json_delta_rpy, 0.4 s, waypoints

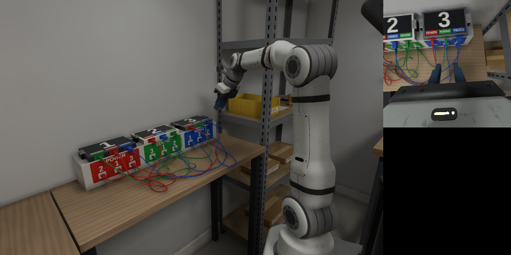R 455 -357 240, 46 -18 -87, -37 -93 0, 30. Camera 94 611 481, 44 -84 -31, -89 -45 -5

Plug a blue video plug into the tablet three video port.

{"done": true}
